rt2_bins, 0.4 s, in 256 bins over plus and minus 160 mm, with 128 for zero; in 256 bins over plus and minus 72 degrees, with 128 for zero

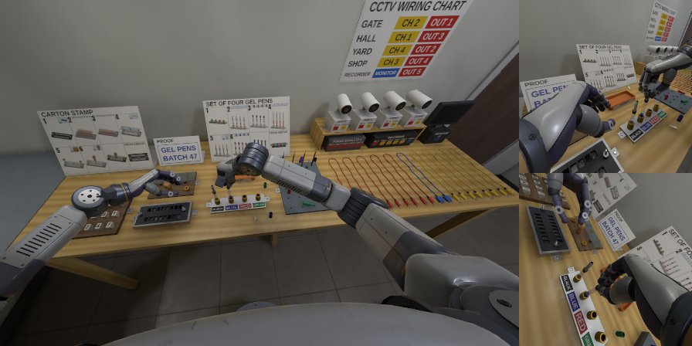R 539 60 140, 2 8 -100, 77 64 7, 0, tips 15 40 124, 24 56 125, 6 53 124, -10 41 61, -21 40 55. L 532 241 154, 3 -73 -68, -92 25 -30, 24, tips 15 -27 124, 21 -66 126, 4 -66 126, -12 -67 122, -27 -69 109. Base. Head -7 49. Camera 128 -9 654, 66 -8 -75, -12 -99 0

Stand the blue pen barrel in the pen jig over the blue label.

0 128 128 117 128 128 128 255 128 128 128 128 128 128 128 128 128 128 128 128 128 128 128 128 128 128 128 128 128 191 128 128 128 128 128 128 128 128 128 128 128 128 128 128 128 128 128 128 128 128
